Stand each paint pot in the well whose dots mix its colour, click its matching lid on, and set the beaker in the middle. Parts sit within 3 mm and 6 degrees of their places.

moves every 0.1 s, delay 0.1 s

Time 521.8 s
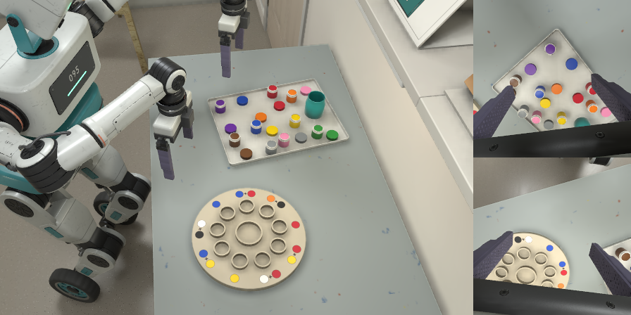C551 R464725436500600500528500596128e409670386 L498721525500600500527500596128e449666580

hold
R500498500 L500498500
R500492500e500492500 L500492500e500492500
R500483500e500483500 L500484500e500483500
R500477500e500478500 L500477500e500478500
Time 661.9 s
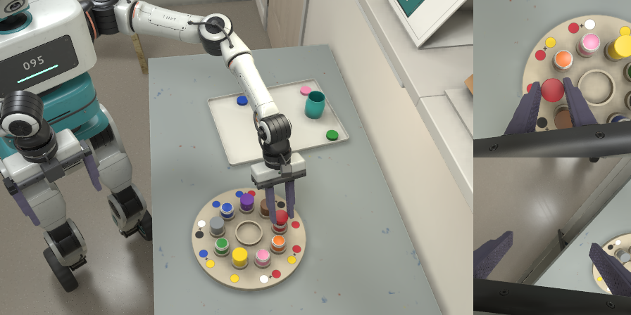C551 R411702385500600500579500561128e337645376 L530758410511594468406500467038e488676496

hold
L499503500
L499506500
L500509500
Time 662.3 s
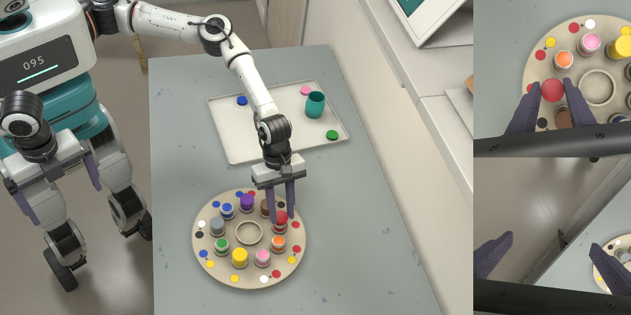C551 R411702385500600500579500561128e337645376 L530760410511594468406500467038e488677496

L500510500
L500508500
L500505500500500499510
L500502500500500499507
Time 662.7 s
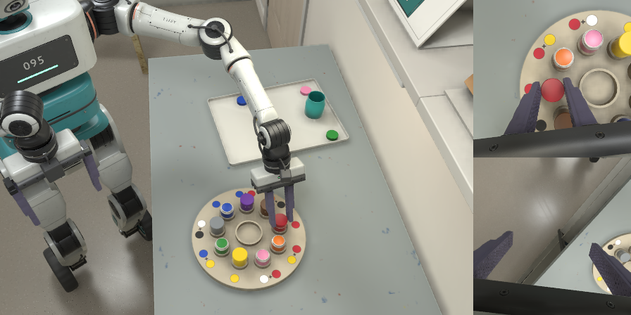C551 R411702385500600500579500561128e337645376 L530763410511594468406500467038e488678495

L500501500500500500500
hold
L500500500
hold
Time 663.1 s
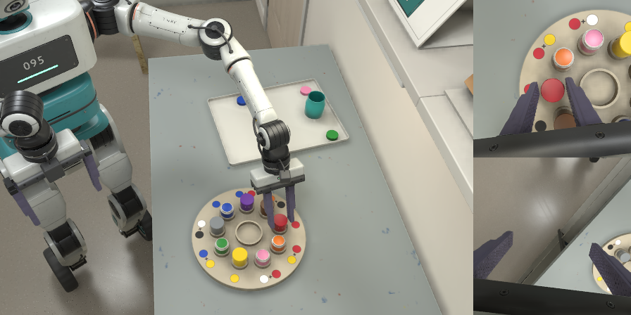C551 R411702385500600500579500561128e337645376 L530763410512594468406500467045e488678495

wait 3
L501496499
L501493498
L501492497
L501494498
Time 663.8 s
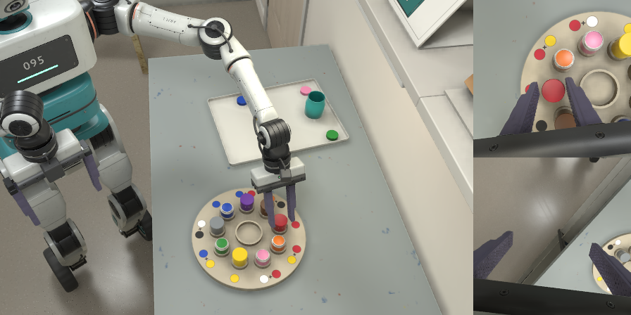C551 R411702385500600500579500561128e337645376 L530761410512594468406500467045e487678494

L500497499
hold
L500500500500500500468
L500500500
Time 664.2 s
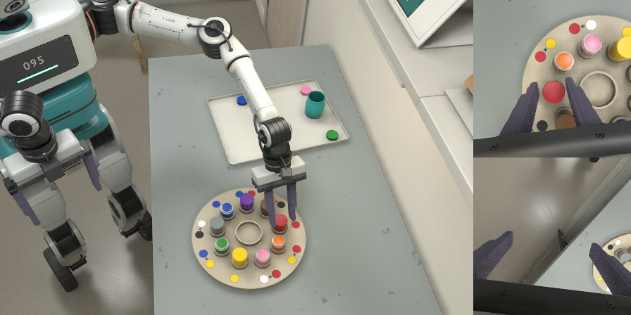C551 R411702385500600500579500561128e337645376 L530760409512594468406500467045e487677494

hold
hold
hold
hold
